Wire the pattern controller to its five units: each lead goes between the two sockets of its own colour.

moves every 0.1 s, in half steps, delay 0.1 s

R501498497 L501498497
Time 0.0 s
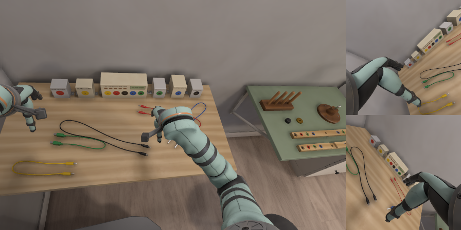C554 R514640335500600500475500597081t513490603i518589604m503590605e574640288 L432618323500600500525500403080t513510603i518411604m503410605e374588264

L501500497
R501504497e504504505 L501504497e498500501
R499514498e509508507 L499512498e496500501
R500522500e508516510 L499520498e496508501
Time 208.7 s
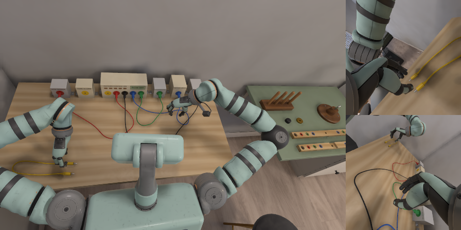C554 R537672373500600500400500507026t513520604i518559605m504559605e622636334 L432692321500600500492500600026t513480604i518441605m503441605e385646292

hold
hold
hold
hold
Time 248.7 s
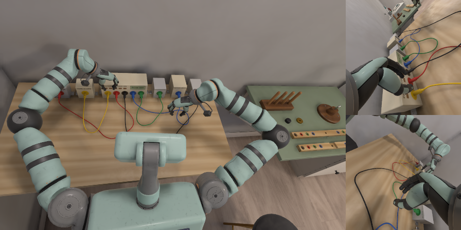C554 R538672373500600500400500507026t513520604i518559605m504559605e622636335 L458682405500600500409500459029t513482604i518440605m504439605e410650331

L513470423
L515468412
L516468409
L514470421
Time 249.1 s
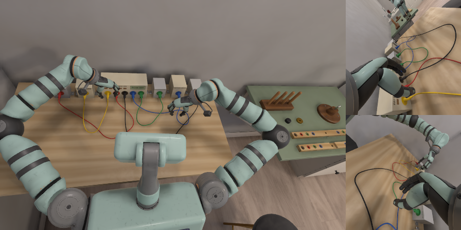C554 R538672373500600500400500507026t513520604i518559605m504559605e622636335 L461676388500600501409500459044t513489604i518432605m504432605e401647322

L512474434
L508482452
L504488471
hold
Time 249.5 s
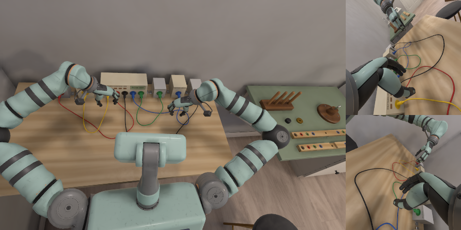C554 R538672373500600500400500507026t513520604i518559605m504559605e622636335 L463672375500600501409500459044t513489604i518432605m504432605e396645313

L502496495
hold
hold
hold
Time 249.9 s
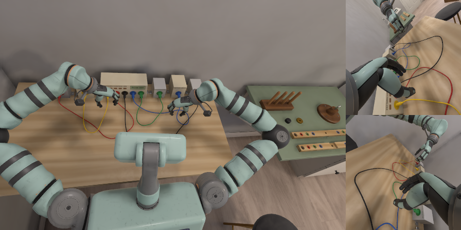C554 R538672373500600500400500507026t513520604i518559605m504559605e622636335 L463672374500600500409500459044t513489604i518432605m504432605e396644313

hold
hold
hold
hold
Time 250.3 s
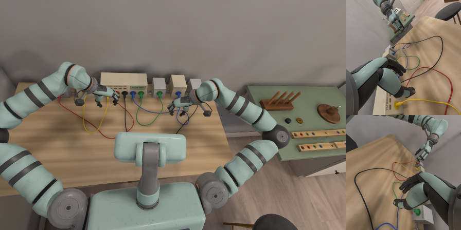C554 R538672373500600500400500507026t513520604i518559605m504559605e622636335 L463672374500600500409500459044t513489604i518432605m504432605e396644313

done
